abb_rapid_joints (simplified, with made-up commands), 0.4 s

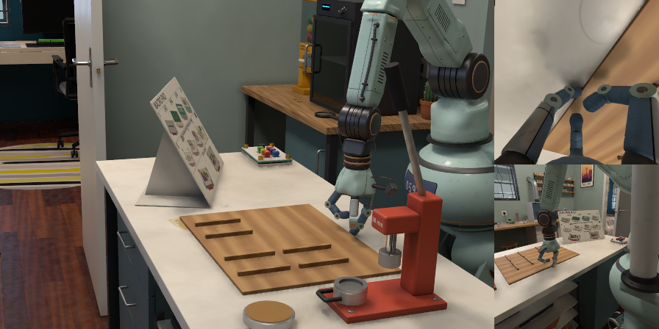R joints -26 35 121 -10 18 34, 348 184 15, -1 0 -100, 100 3 -1, 10, tips 0 1 146, 16 9 108, -17 9 108. Torso joints 285. Base. Camera 1094 1587 590, -32 -91 -26, -95 32 2
MoveAbsJ [-26.1,35.4,120.9,-10.5,18.0,34.4], v10, fine, tool0;
g_MoveTo 9.9;
Set_thumb [0.0,0.9,146.4];
Set_index [16.4,9.5,108.0];
Set_middle [-16.6,9.1,108.4];
Set_torso [285.2];
Set_base [0.0,0.0,0.0];

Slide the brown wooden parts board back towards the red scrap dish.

MoveAbsJ [-24.3,37.3,115.3,-8.5,21.4,30.6], v100, fine, tool0;
g_MoveTo 12.8;
Set_thumb [0.0,4.5,144.3];
Set_index [16.5,9.5,108.5];
Set_middle [-16.1,9.0,108.4];
